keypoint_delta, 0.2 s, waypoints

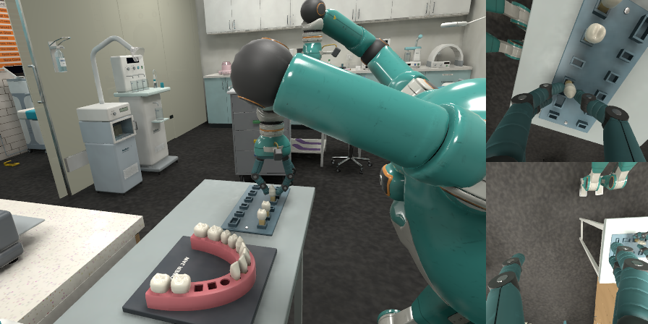R 210 139 1011, 0 100 0, -30 0 -95, 126, tips 0 -75 146, 12 74 147, -12 74 147. L 60 346 747, 0 100 0, -100 0 -4, 22, tips 0 18 146, 12 -11 146, -12 -31 147. Base. Camera 391, -2 34 94, 100 6 0

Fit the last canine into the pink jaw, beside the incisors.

Ri500500500m500500500 L500495500504500500495500500t500496500i500503499m500500500
